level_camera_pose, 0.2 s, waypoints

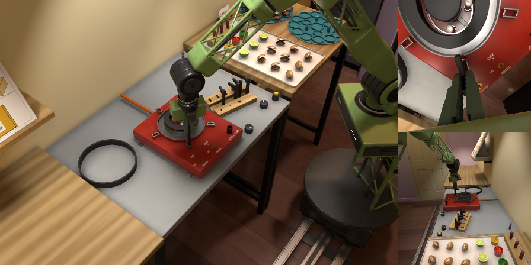R -31 1057 1008, 0 100 0, 96 0 27, 7. Base. Camera 1998, 0 72 69, 100 0 0
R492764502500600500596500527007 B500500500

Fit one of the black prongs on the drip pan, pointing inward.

R492767502500600500596500527000
